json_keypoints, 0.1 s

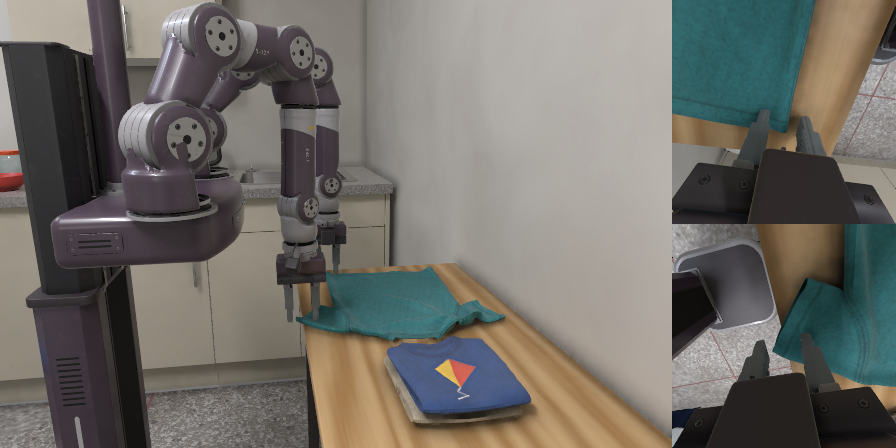R 261 -20 21, 1 1 -100, 100 -3 1, 40. L 342 240 22, -1 0 -100, -100 4 1, 34. Base. Camera 208 -914 421, 13 96 -23, 99 -14 -1
{"right": {"points": [259.9, -20.5, 141.4, 230.9, -18.6, 21.2, 290.8, -20.6, 21.6]}, "left": {"points": [343.5, 240.0, 142.3, 314.9, 240.8, 22.7, 369.2, 238.4, 22.0]}, "base": [0.0, 0.0, 0.000]}

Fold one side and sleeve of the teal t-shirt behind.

{"right": {"points": [260.2, -20.0, 134.7, 231.6, -18.0, 14.4, 291.5, -20.0, 15.1]}, "left": {"points": [342.9, 241.2, 135.4, 314.7, 241.8, 15.6, 369.0, 239.4, 15.2]}, "base": [0.1, -0.1, 0.000]}
